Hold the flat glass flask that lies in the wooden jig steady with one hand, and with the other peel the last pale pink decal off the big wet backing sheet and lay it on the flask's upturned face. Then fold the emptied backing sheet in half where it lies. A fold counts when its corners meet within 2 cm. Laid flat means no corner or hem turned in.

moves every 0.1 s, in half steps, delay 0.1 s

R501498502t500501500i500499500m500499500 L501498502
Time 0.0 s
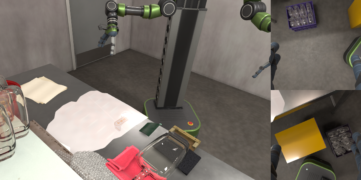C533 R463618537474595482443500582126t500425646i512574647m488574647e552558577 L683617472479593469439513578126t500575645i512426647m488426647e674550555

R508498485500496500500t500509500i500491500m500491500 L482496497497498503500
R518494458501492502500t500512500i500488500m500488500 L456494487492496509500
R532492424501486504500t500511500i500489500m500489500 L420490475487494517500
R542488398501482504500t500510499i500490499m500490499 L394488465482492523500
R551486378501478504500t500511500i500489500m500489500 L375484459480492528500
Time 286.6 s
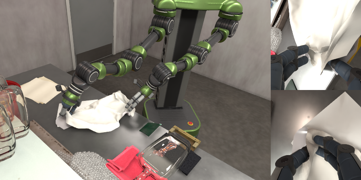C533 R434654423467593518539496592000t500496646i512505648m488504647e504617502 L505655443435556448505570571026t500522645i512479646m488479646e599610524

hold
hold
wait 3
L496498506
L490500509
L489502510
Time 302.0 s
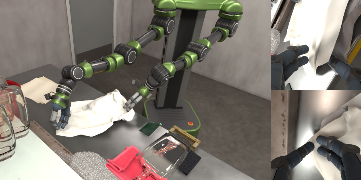C533 R430658407491596474533527590004t500489645i512510647m488509647e495610506 L503656444434555449504571571026t500522646i512479646m488479647e598605524

hold
hold
hold
hold
R503472510t500497500i500505500m500506500
R504444518t500491500i500512500m500513500
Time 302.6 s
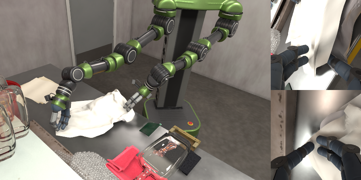C533 R430659407491596474533527590003t500489645i512509646m488509646e494609506 L503656444434555448504571571026t500522646i512479646m488479647e598605524

R502422527i500511500 Lt500510501
R500420534501500502500i500506500m500506500
R500436534503494510500m500501500
R500456532506486517500
R500472532509478527500
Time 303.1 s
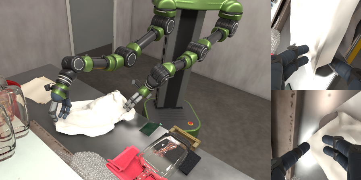C533 R430647411489596474532528591023t500480645i512520646m488520646e495616508 L503656444434555449504571571026t500522645i512479646m488479647e598605524

R498482532510474530500 Lt500510502
R497486535511472534500
R497490537513472534500
R498492539513472534500 Lt500510503
R496494539513472534500
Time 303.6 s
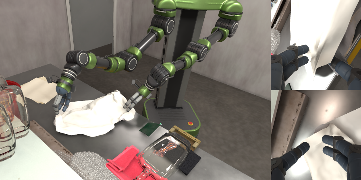C533 R429643417476594477513527596023t500480645i512520646m488520646e497624511 L503656444434555448504571571026t500522645i512479646m488479647e598606524

R496494539511472534500
R496494539511472534500
R496496539511472534500
R496494539513472534500
R496496539514472536500
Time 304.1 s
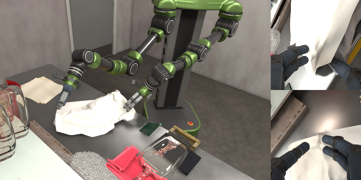C533 R428642425456587478486518597023t500480645i512520646m488520646e499633515 L503656444434555449504571571026t500522646i512479646m488479647e598606524

R496494539514472536500
R496496539511472534500
R494494540511472534500
R494496540511472534500
R494496540511472534500
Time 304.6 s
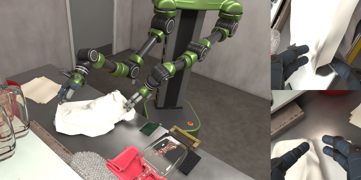C533 R426641433441577475464503593023t500480645i512520646m488520646e502641520 L503656444434555449504571571026t500522646i512479646m488479647e598605524

R496496539511472534500 Lt500511502
R496500539513472534500
R495502535514472536500
R496508533511472534500
R496516533507470529500 Lt500511501
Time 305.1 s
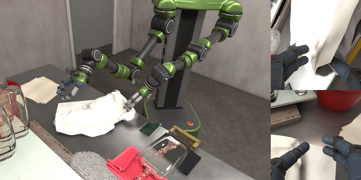C533 R425640440430563468448485584023t500480645i512520646m488520646e504649527 L503656444434555448504571571026t500522646i512479646m488479647e598605524

R497526535502468525500
R496542533496464520500
R495558531493462517500
R496568527492462513500
R497564522491464511500
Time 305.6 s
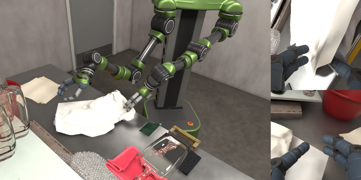C533 R424646446429551452434474570023t500480645i512520646m488520646e506657536 L503656444434555448504571571026t500522645i512479646m488479647e598605524

R499546517492474509500 Lt500510502
hold
Lt500510503
hold
hold
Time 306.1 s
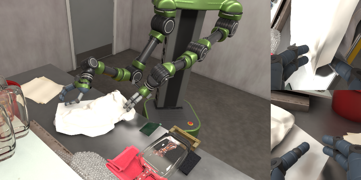C533 R423655449435545438424472559023t500480645i512520646m488520646e508661543 L503656444434555448504571571026t500522645i512479646m488479647e598606524

hold
R500510500
R502520499
R504530499
R504530499
R504522499
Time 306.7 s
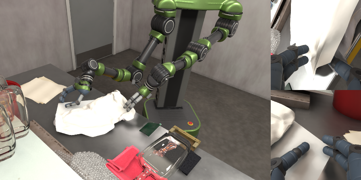C533 R424658449435545438424472559023t500480645i512520646m488520646e508661543 L503656444434555448504571571026t500522646i512479646m488479647e598605524

R503512495
R504508486502496499500
R503508476501492497500
R504506467502488499500
R507506462502486499500t500495502 Lt500511501
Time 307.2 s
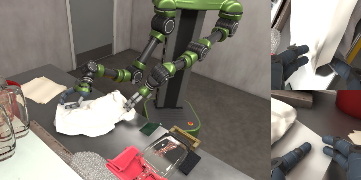C533 R424660446437544436423473558019t500484644i512520646m488520646e508661543 L503656444434555448504571570026t500522646i512479646m488479647e598605524

R508504460502486499500
R508506460502486499500t500493503
R508506460500486500500
R508506460500486500500t500492503
R508506460502486499500
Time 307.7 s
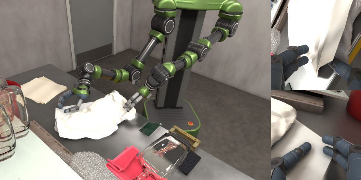C533 R425660438443544431418472550019t500483645i512520646m488520646e505658539 L503656444434555448504571570026t500522645i512479646m488479647e598605524

R507506458502486499500t500491502
R507506458502486499500t500491502 Lt500510502
R506508460502486499500
R505508471t500492502
Rt500492502
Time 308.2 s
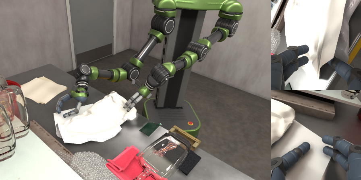C533 R426659430449544426414472542022t500481645i512520646m488520646e502653535 L503656444434555448504571570026t500522645i512479646m488479647e598605524

Rt500492502 Lt500510503
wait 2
Rt500491502
R506508492502498499500 L505512503t500510502
R509508482502494499500 L509512501
R512508473502490499500 L512510498
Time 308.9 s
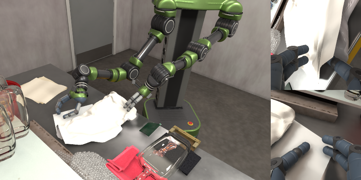C533 R426659429451544425413472541022t500480645i512520646m488520646e501651533 L503656444434555448504571571026t500522646i512479646m488479647e598605523

R515508468502488499500 L515512495
R517508467502488499500 L519512494
R516508465502486499500 L518512492t500509501
R516508465502486499500 L518512492
R516508465502486499500t500493502 L518512492
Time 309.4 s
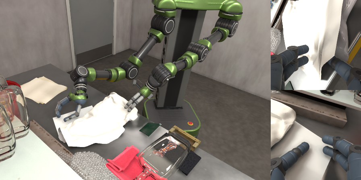C533 R428659423456544422410472535023t500479646i512520646m488520646e499648530 L504656443434555449504571571027t500523646i512479646m488479647e599607523

R518508465502488499500 L518512492
R518508465502488499500 L521512493t500508501
R518510465502488499500 L520512491
R516510465502486499500t500494501 L518512492t500507501
R516510465502486499500 L518512492
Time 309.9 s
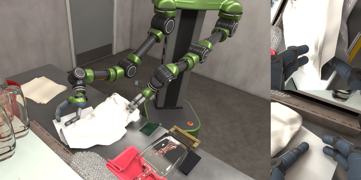C533 R431659416463544418408473527024t500479646i512520646m488520646e497642526 L507656441434555449504570571027t500523645i512479646m488479647e600608522

R515510463502486499500 L516512493t500507502
R513508470t500494502 L517512494
R510508480503494501500
Lt500507502
hold
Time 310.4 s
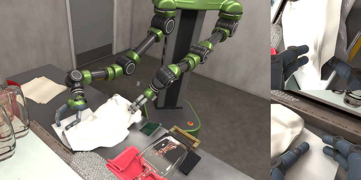C533 R434659410470544416406473519023t500480645i512520646m488520646e495636521 L509656440434555449504570571026t500523645i512479646m488479647e601609522

hold
R502482506504500505500 Lt500506502
R504458507505500509500
R517446486506500511500
R532450462503500510500t500502499
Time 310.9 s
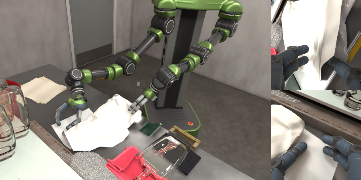C533 R434656410469545416406470518028t500475647i512520646m488520646e495636521 L509656440434555449504570571025t500522646i512479646m488479647e601609522

R534474451t500505498 L507510502
R529496453501500504500
R515514468t500503499
R508524479t500502500
R501526489 Lt500508501
